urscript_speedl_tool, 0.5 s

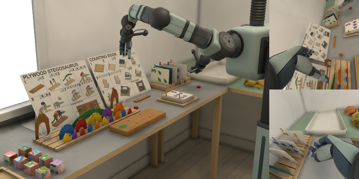R 359 571 2258, -68 57 47, 67 22 71, 6, tips 12 30 104, 19 49 105, 5 49 105, -8 34 55. L -37 369 1777, 0 100 -1, 22 -1 -98, 81, tips 13 10 103, 18 -89 104, 3 -89 105, -11 -90 102. Base. Camera 694, 0 30 96, 100 0 0

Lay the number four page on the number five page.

speedl(in_tool([0.063, 0.022, 0.044, -0.11, 0.15, -0.43]), a=5) # right
rq_move(236) # right
set_thumb([0.000, 0.000, 0.000]) # right
set_index([0.000, 0.000, 0.000]) # right
set_middle([0.000, 0.000, 0.000]) # right
set_ring([0.000, 0.000, 0.000]) # right
speedl(in_tool([-0.001, 0.000, 0.000, 0.00, 0.00, 0.00]), a=5) # left
rq_move(0) # left
set_thumb([0.000, 0.000, 0.000]) # left
set_index([0.000, 0.000, 0.000]) # left
set_middle([0.000, 0.000, 0.000]) # left
set_ring([0.000, 0.000, 0.000]) # left
set_base([0.000, 0.000, 0.000])
